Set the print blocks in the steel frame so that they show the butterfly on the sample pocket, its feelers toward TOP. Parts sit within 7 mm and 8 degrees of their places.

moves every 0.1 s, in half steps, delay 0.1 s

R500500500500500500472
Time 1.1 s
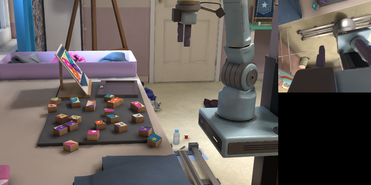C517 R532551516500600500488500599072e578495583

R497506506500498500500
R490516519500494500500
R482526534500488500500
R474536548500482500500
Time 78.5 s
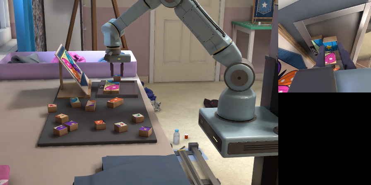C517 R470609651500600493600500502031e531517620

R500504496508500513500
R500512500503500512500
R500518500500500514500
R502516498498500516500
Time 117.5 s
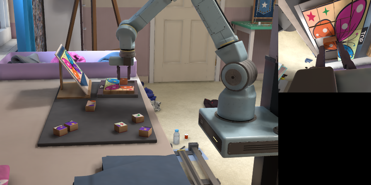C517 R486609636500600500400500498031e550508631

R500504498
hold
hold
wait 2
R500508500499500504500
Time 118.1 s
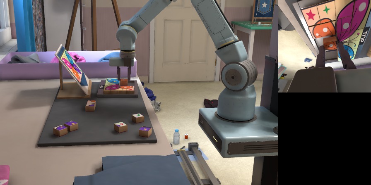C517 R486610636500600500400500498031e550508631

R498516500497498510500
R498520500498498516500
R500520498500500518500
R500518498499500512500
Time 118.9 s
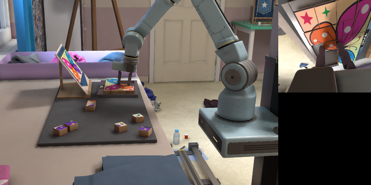C517 R486616635486599499401486498031e550508633

hold
R502500500500500500510
R502500500500500500505
R502500500
hold
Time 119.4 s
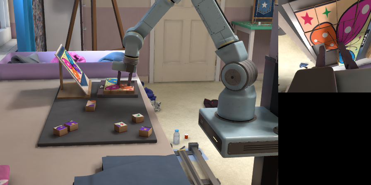C517 R486616635486599499401486498036e551508633

hold
hold
hold
R502486500
R502470498500500500508
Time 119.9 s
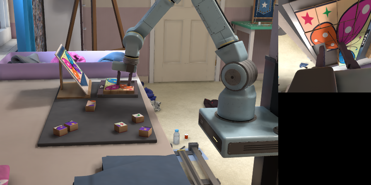C517 R486615635487599499401487498036e551508633

R505462477500502500500
R508466451500506498500
R514474418501508496500
R519482393501510496500
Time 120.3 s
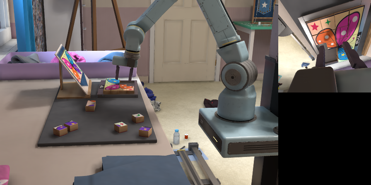C517 R488608625488599499401488501044e555503625

R523488376500512496500
R524492368500512496500
R526496364500512496500
R526498368500514496500
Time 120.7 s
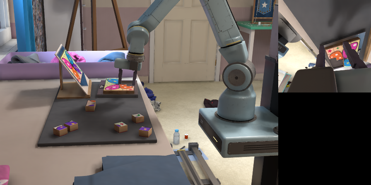C517 R493606598490600501401490510044e556500611

R526502366499514494500
R526504364499514494500
R524506368500514496500
R524506368498512496500
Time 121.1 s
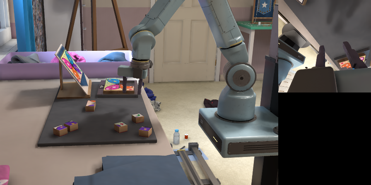C517 R498606569494600502402494521044e554501599

R526508366498512496500
R526510368500514496500
R524510366500514496500
R524512366497512494500
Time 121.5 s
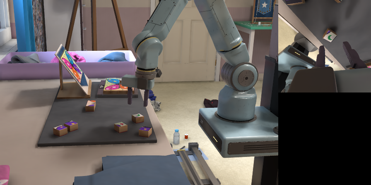C517 R504608540497600501405497530044e548506585

R524514382498512496500e470532439
R518514403498510496500e475530447
R514516430498506498500e483524458
R507516459500504498500
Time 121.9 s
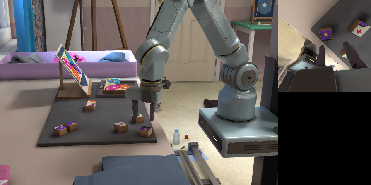C517 R508611518500600500407500537044e543512573

R502510484
R500506496
hold
R500502502
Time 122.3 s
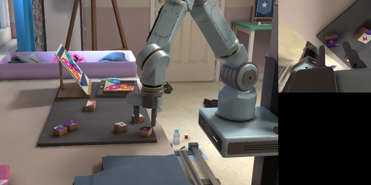C517 R508613516500600500407500538044e542513571

hold
R500500500
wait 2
R498516502
R499530504
R498524502
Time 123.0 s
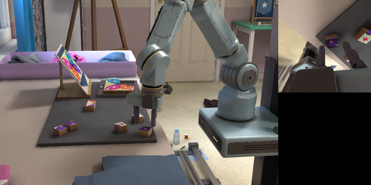C517 R508615516500600500407500538044e541514570

R498506500500500502485
R496500500
hold
hold
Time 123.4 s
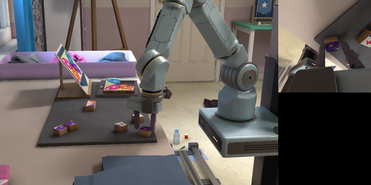C517 R507617516500600501407499537032e540515570

R498500500500500500495
hold
hold
hold
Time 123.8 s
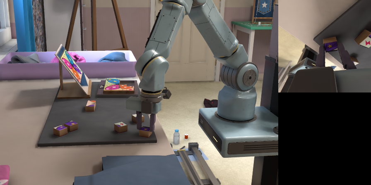C517 R507617516500600500407499537031e540515570

hold
R502478500
R500456504500502500500
R495448523498514500500
R488454548500528498500
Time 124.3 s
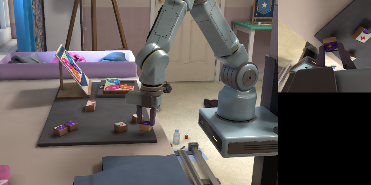C517 R507610518499600500409499542031e544511573

R482468579500546498500
R476480602500562500500
R472488618500572500500
R471490624502576500500
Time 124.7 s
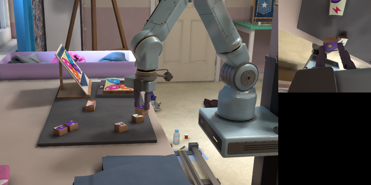C517 R502605539500600500435500576031e550505583

R469494627502578500500
R470496629500580500500
R471498626500578500500
R470498629502578500500
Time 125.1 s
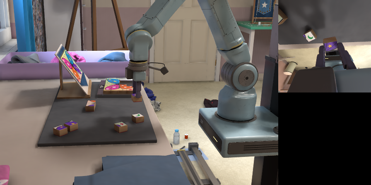C517 R496604567500600500489500599031e554501592

R471500626502576500500
R471500626500578500500
R469502627500578500500
R470504629500578500500
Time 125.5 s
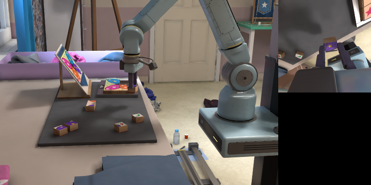C517 R490604594500600500546500589031e552502599

R472506628502578500500
R472508628502578500500
R469510625500578500500
R471510623500576500500
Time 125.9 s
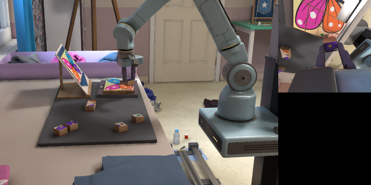C517 R483605621500600500587500548031e546505606

R474510614500570500500
R479510593500556500500
R486512566502540500500
R491514539502524500500
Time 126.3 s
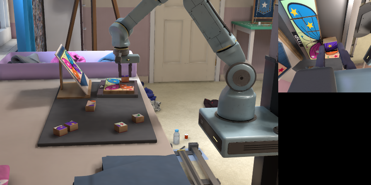C517 R479608642501600500600499507031e538510612

R496512517500510502500
R499506506500502502500
hold
hold
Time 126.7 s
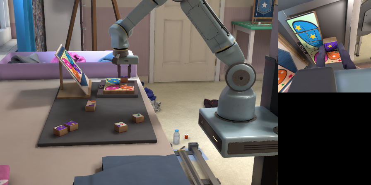C517 R478609644500600500600500502031e537512612

R500500498
hold
hold
hold
R500508498499500504500
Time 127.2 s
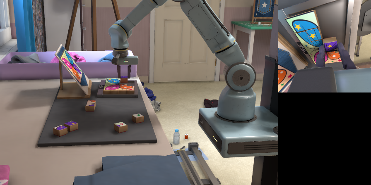C517 R478609644500600500600500502031e537512612

R499514494499500510500
R499516494500500516500
R500514496500500520500
R500516498500500516500
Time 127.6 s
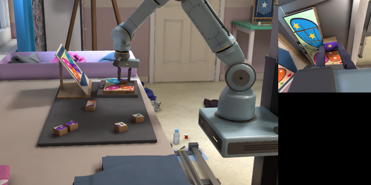C517 R478613643489599500599511502031e539510613

R500514498499500510500
hold
R500502500
hold
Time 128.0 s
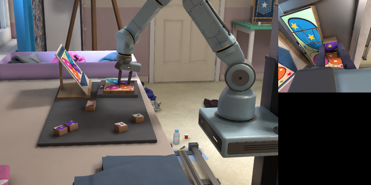C517 R478615643485599500599515502031e539510615

hold
R498500498500500500510
R494500499500500500505
hold
hold
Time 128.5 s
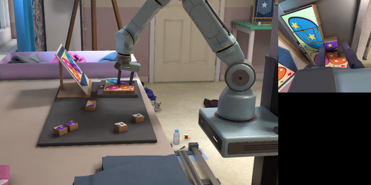C517 R477615642485599500599515502036e539510614

hold
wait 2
R498484500
R498468496500500500508
R493462479500504500500
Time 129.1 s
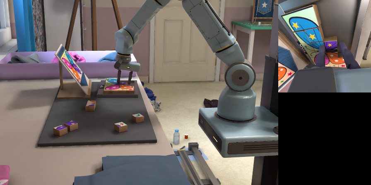C517 R477612642485599500599515502036e540509614

R486468453500508498500
R474476423500514498500
R466484401500520496500
R461490384499524494500e486508437
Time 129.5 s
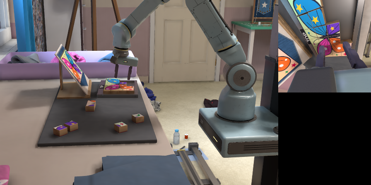C517 R473606630486599501599514495044e541508604

R459494376499524494500
R459496376500524496500
R458500374500524496500
R460502376500524496500
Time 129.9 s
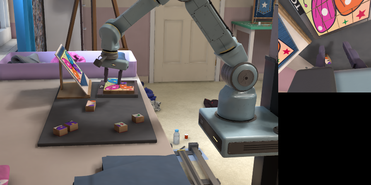C517 R464605604490600502597510476044e536512588

R459506376498524496500
R458508374498524496500
R459510376498524496500
R460510374498524496500
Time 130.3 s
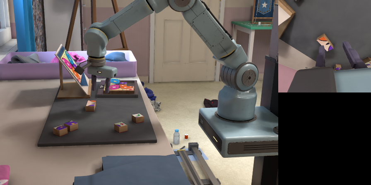C517 R455606577494600503591506459044e531521573

R458512374498526496500
R459514376498526496500
R459516378496524497500
R464516390496520497500
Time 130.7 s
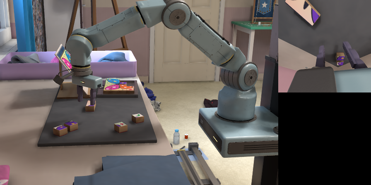C517 R446608550498600502581503442044e523537560

R469516409498516498500
R478516436498512498500
R485516464498508500500
R492512485
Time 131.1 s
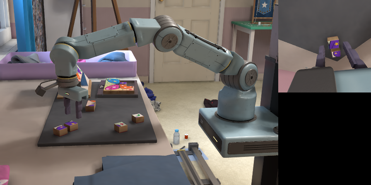C517 R440612532500600500574500433044e517551554

hold
R500502500
hold
hold
